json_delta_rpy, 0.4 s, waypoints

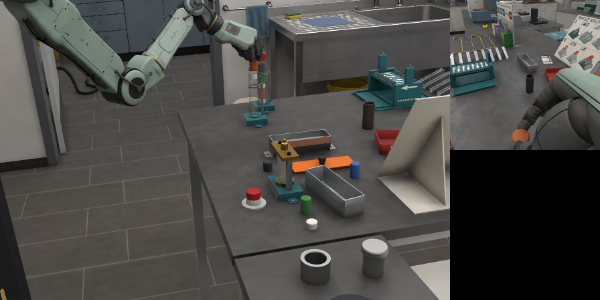R 810 96 228, 54 20 -82, 39 -92 3, 8, tips 21 35 148, 22 71 150, 8 54 76, -14 52 68. Base. Camera -282 -1165 647, 55 73 -41, 78 -62 -5

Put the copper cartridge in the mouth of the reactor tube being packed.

{"arm": {"position": {"x": 0.8, "y": -0.1, "z": -18.2}, "rotation": {"roll": -0.2, "pitch": 0.5, "yaw": 0.0}, "grip": 0.00, "thumb": {"thumb_x": 6.3, "thumb_y": 41.8, "thumb_z": -18.9}, "index": {"index_x": 8.6, "index_y": -41.5, "index_z": -22.2}, "middle": {"middle_x": 0.0, "middle_y": 0.0, "middle_z": -0.1}, "ring": {"ring_x": 0.0, "ring_y": 0.1, "ring_z": 0.0}}}
